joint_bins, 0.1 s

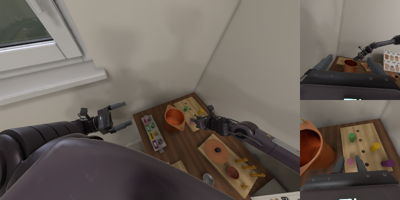R joints 65 56 -96 105 -26 -18 -101, 523 -123 86, 46 43 -78, 68 -73 0, 35. L joints -53 3 49 137 -67 37 -154, 291 230 286, 73 -69 4, -69 -72 11, 110. Torso joints 795. Base. Camera 121 30 698, 55 25 -80, 41 -91 0

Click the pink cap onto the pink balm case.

128 125 123 124 133 129 127 81 128 128 128 128 128 128 128 255 128 128 128 128
